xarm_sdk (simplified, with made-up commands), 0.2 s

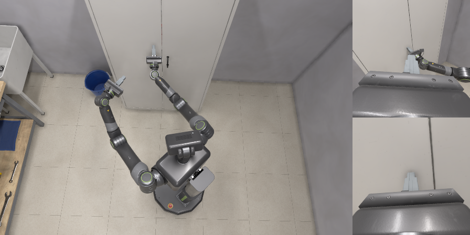R 807 -439 1240, 71 -61 35, -63 -77 -5, 0. L 678 -78 1373, 24 -97 -9, -96 -22 -20, 0. Camera -83 275 2737, 23 -28 -93, -69 -72 5
right.set_servo_cartesian([806.6, -438.7, 1239.7, -8.1, -69.5, 148.2])
right.set_gripper_position(0)
left.set_servo_cartesian([677.7, -78.0, 1372.6, -113.5, -77.5, -143.3])
left.set_gripper_position(0)

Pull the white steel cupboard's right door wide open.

right.set_servo_cartesian([789.6, -440.0, 1229.1, -6.8, -68.4, 146.2])
right.set_gripper_position(309)
left.set_servo_cartesian([677.9, -77.1, 1372.6, -113.4, -77.5, -143.3])
left.set_gripper_position(309)
